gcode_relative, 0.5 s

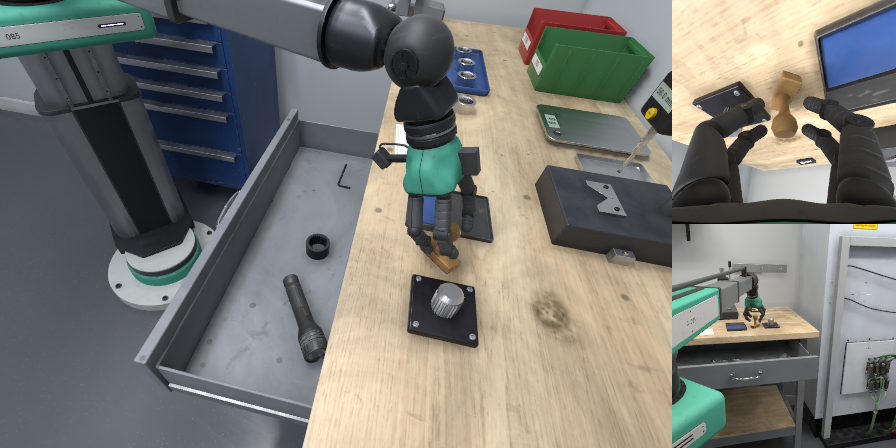R 983 406 209, 38 17 -91, -40 92 0, 42, tips 18 -29 147, 18 30 147, -18 30 147, -18 -29 147. Camera 1158 79 571, -55 40 -73, 54 84 6

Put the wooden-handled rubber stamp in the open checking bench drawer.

G91 G1 X1.9 Y1.6 Z-0.2 A0.0 B0.0 C0.0 S23.0
M100 (thumb) 0.0 9.2 0.0
M100 (index) 0.0 -7.2 0.0
M100 (middle) 0.0 -8.7 0.0
M100 (ring) 0.0 8.7 0.0
